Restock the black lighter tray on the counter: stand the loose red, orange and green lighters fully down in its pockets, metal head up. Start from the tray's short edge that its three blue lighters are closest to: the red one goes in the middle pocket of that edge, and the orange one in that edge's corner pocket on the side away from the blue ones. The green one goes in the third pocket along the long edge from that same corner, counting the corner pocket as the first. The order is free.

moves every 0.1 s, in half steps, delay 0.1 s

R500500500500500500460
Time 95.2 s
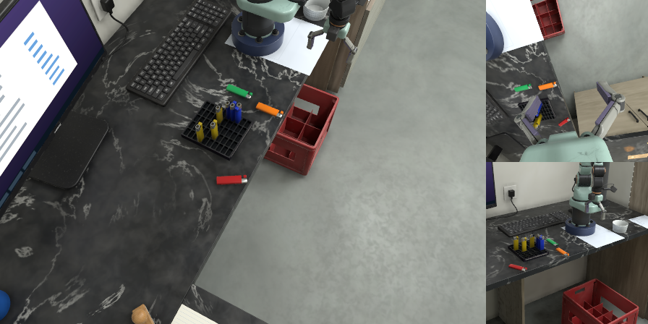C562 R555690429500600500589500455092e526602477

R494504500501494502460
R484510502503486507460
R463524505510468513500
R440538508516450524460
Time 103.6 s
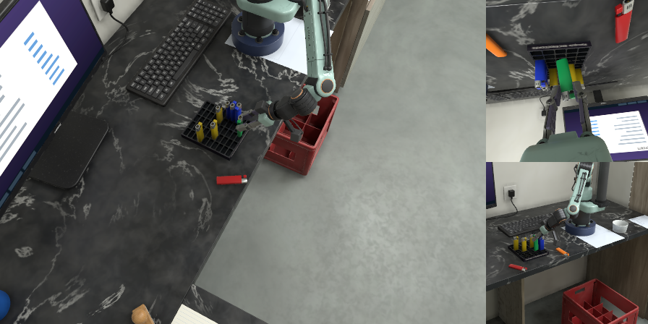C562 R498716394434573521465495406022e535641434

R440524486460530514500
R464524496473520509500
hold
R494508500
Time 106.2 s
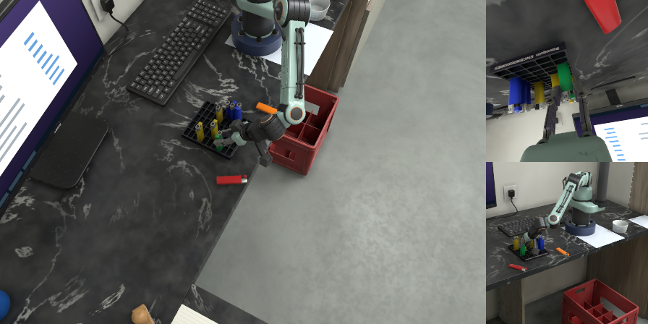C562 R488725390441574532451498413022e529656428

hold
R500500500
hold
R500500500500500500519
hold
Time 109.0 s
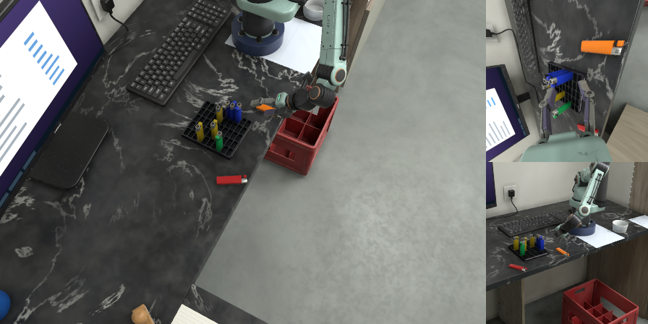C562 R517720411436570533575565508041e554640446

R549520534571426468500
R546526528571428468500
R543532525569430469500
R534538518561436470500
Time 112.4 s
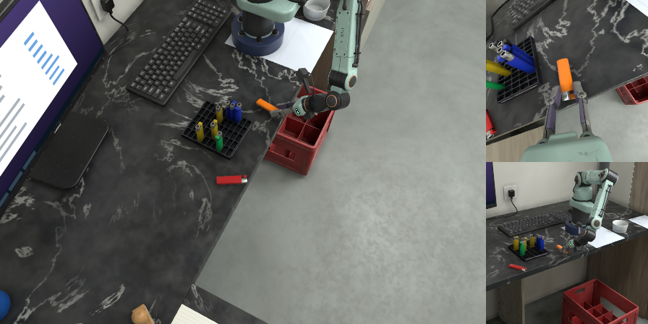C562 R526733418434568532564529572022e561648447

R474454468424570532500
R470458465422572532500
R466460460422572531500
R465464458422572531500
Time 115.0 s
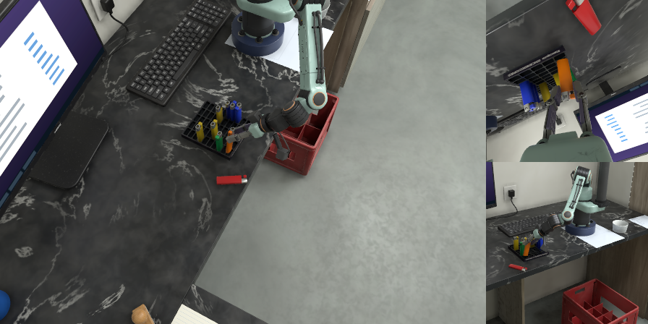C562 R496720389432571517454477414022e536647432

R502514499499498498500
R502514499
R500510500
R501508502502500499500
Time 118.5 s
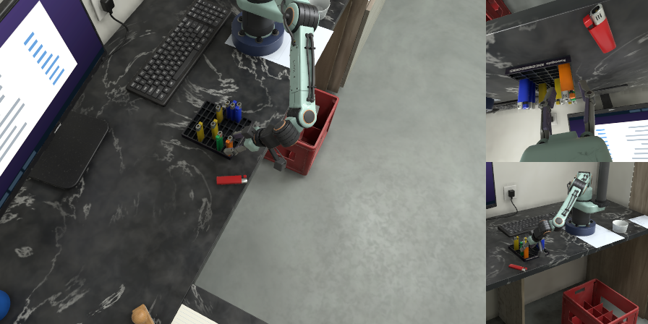C562 R496724385440574531464509407041e534659429

R521474493553420476500
R524476494560412473500
R521482493564406476500
R518486492566404477500
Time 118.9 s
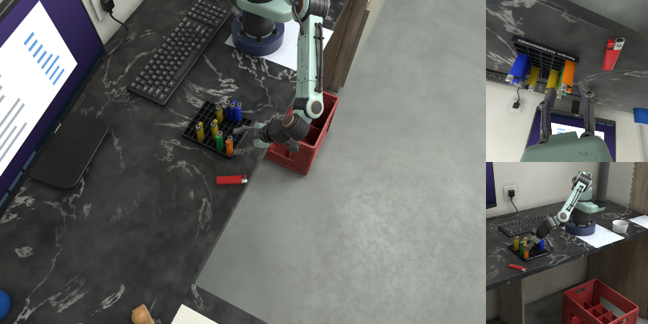C562 R500720384437574525515542411041e539654431

R516490491567404479500
R513494490568406480500
R512498488569406484500
R511500485570406486500
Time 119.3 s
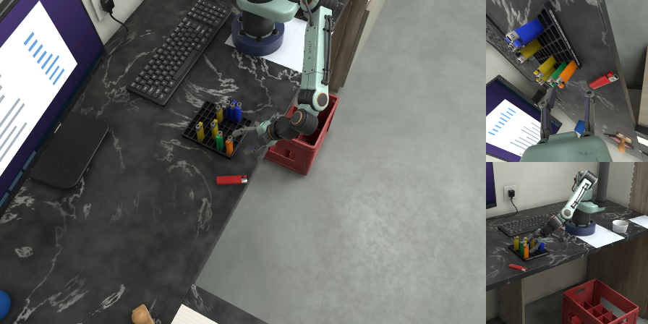C562 R502719383434573517561566456041e544652434

R510504483571406488500
R509506479572406490500
R507510475573406493500
R506512472574406495500
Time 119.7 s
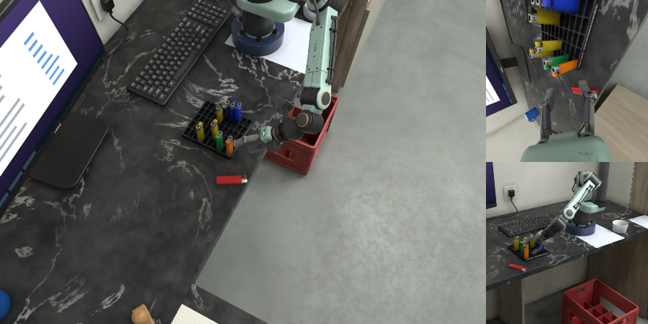C562 R504720379431572510571566525041e547655435

R504518468575408497500
R501520465574408500500
R500526463575410503500
R497532462573412504500
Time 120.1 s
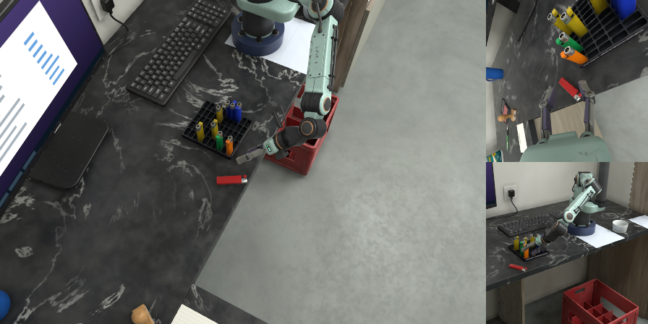C562 R504723373428569502541540582041e548662434

R496538465570422506500
R495540472559434506500
R494538481543452504500
R494532490528468504500
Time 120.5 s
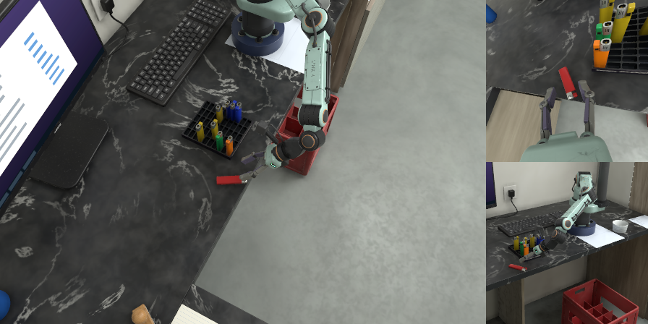C562 R503730368426567497502507600041e544671431

R496520495
hold
R499502498502498499500
hold
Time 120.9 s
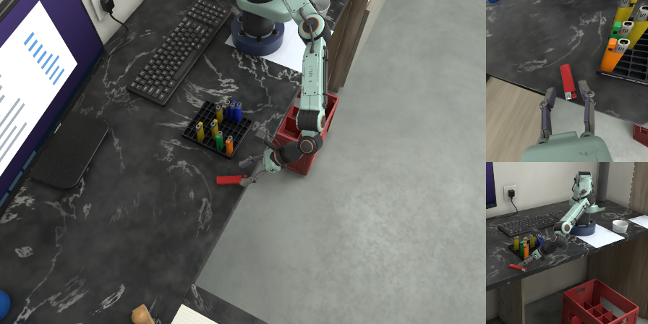C562 R503732368426567495494500600041e543673431

hold
hold
R498512501
R496522502
R494532500
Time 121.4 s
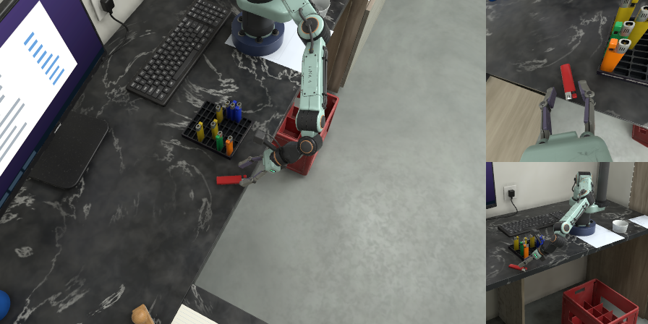C562 R503733367426567496494500600041e543674431

R494532500
R494526500
R496518500
R497510499
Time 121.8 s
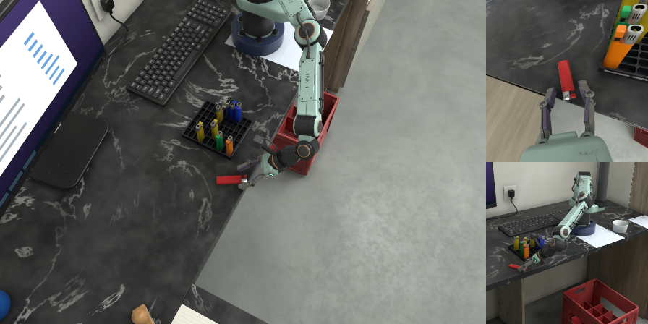C562 R502738368426567496494500600041e541677430

hold
R500502500
R500500500500500500460
hold
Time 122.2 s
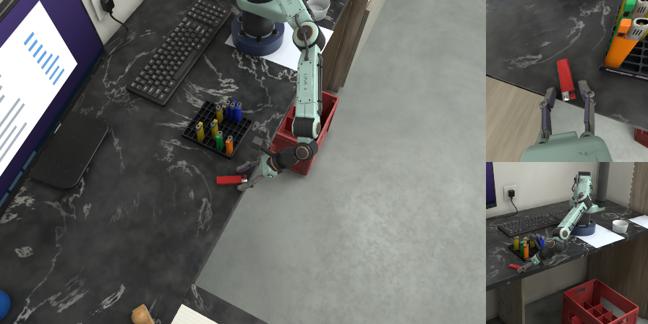C562 R501739367426567496494500600041e541677430

R500500500
hold
hold
hold
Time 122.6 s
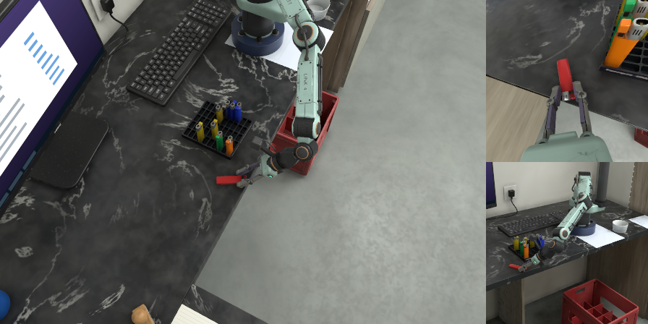C562 R501739367426567496494500600022e541677430

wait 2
R501494502491508499500
R503486501482518499500
R510474504464536498500
R518464508448552496500
R529458512435566495500
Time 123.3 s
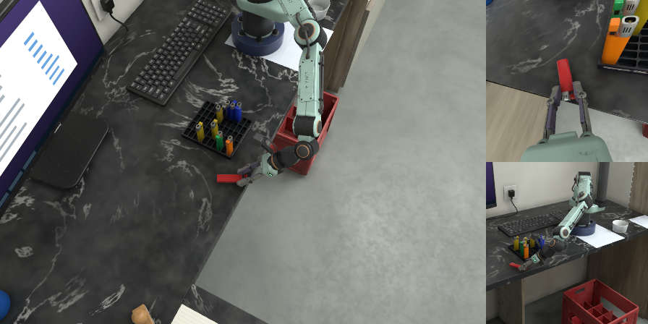C562 R502736368426567496508514599022e543674431

R536454518429574495500
R540456522425580497500
R541460526423582497500
R538462530424582499500
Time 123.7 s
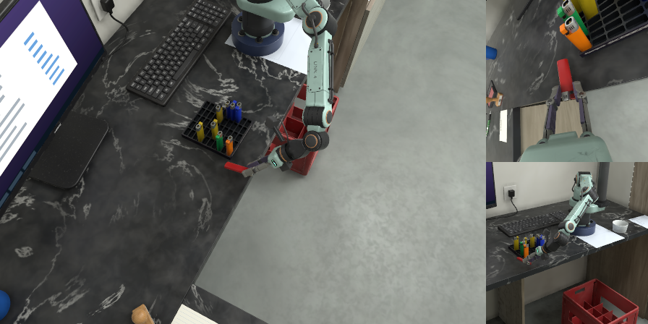C562 R508729371427569500547551572022e548666433

R535464533424582499500
R532466534425582501500
R528470536423582502500
R521472539424584504500
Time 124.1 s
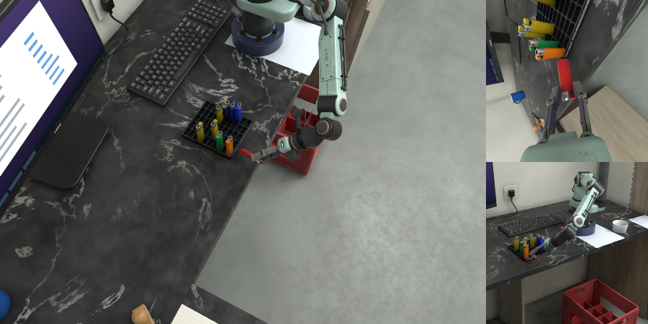C562 R514723376428570504569571513022e552658437

R517474541424584504500
R509474542426584505500
R502476542426584505500
R494480542427584507500
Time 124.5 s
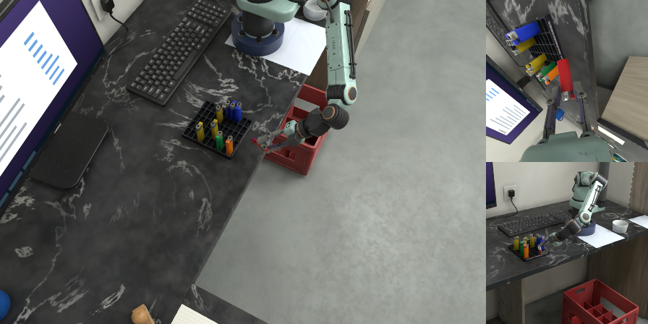C562 R517718383429570507558563448022e553651439

R485484543426586509500
R477486544426586509500e482456508
R471490545427586511500
R463496546427584511500
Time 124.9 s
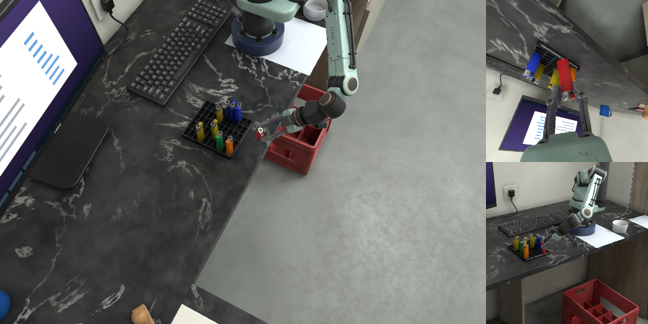C562 R514715391431571511517531407022e549643441

R456504544429582512500
R454512541438574513500
R457520533448564511500
R468522522462548507500
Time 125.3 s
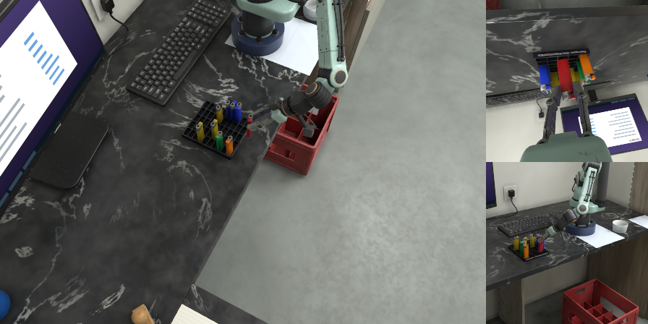C562 R507716398432572515470492405022e542637439

R478522514474532504500
R488514507486516504500
R495508504
R499502503498502501500
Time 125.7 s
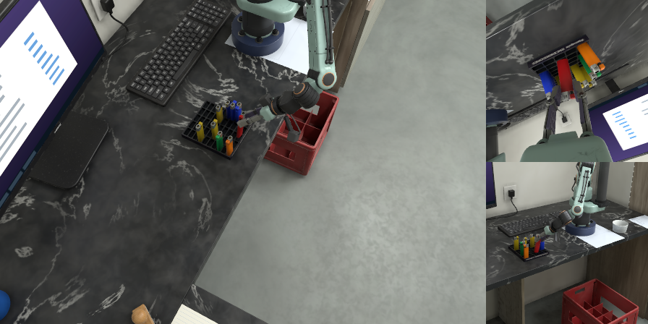C562 R503719401433572517454477414022e539637438

hold
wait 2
R499502498
R499508498
R499512498
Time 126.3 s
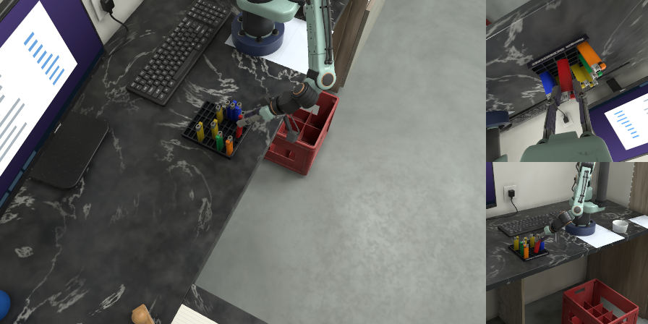C562 R503720401433572517454476415022e539638438

R500514500
R500512500
R500510500
R502506499501500497500
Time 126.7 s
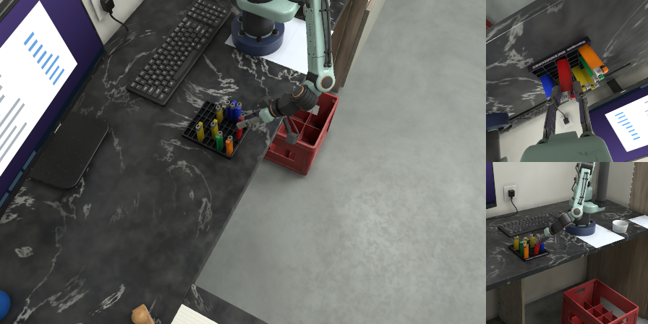C562 R503722401433572517454476415022e539639437

R499504498507500495500
R498502494514500492500
R496502491518500490500
R495502489520500490500
